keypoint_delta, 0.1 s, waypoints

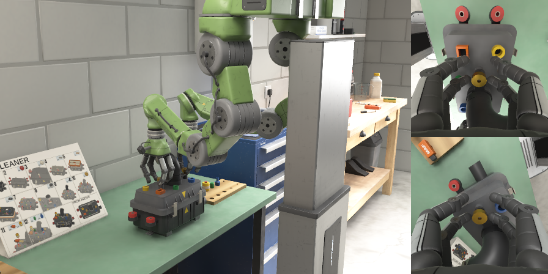R -57 513 1692, 0 100 -1, 45 -1 -89, 31, tips 18 -24 146, 18 24 147, -18 23 146, -18 -23 147. L -164 514 1555, 1 100 0, -81 1 58, 32, tips 19 24 146, 18 -24 147, -18 -23 147, -18 23 147. Base. Camera 1480, 0 23 97, 100 -1 0

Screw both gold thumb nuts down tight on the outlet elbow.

R494501505485499484514499520t500500500i500499500m500501500r500499500 L508500496495499480504499523t500500500i500501500m500499500r500500500 B500499500
